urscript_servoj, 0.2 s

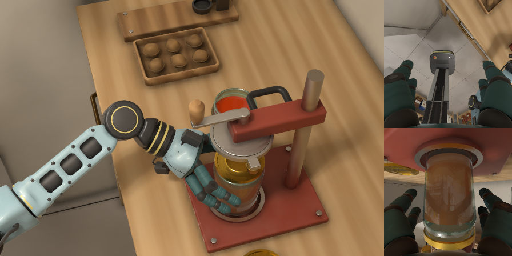R joints 2 8 21 98 132 66 152, 443 -584 88, 24 -87 -42, 97 26 0, 103, tips 19 -59 131, 19 60 131, -19 64 131, -19 -60 131. L joints 108 -7 -84 60 -76 102 -21, 461 -93 345, 0 0 -100, 0 -100 0, 112, tips 19 66 131, 19 -66 131, -19 -66 131, -19 66 131. Torso joints 824. Camera -98 -801 954, 54 30 -78, 49 -87 0
servoj([0.0311, 0.1384, 0.3657, 1.7182, 2.3086, 1.1456, 2.6444]) # right
rq_move(19) # right
set_thumb([0.019, -0.059, 0.131]) # right
set_index([0.019, 0.060, 0.131]) # right
set_middle([-0.019, 0.064, 0.131]) # right
set_ring([-0.019, -0.060, 0.131]) # right
servoj([1.8826, -0.1201, -1.4660, 1.0387, -1.3340, 1.7805, -0.3686]) # left
rq_move(0) # left
set_thumb([0.019, 0.066, 0.131]) # left
set_index([0.019, -0.066, 0.131]) # left
set_middle([-0.019, -0.066, 0.131]) # left
set_ring([-0.019, 0.066, 0.131]) # left
set_torso([0.824])

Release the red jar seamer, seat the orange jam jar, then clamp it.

servoj([-0.0148, 0.0847, 0.3200, 1.8126, 2.2620, 1.2000, 2.6475]) # right
rq_move(20) # right
set_thumb([0.019, -0.060, 0.131]) # right
set_middle([-0.019, 0.059, 0.131]) # right
servoj([1.8826, -0.1184, -1.4658, 1.0411, -1.3339, 1.7802, -0.3678]) # left
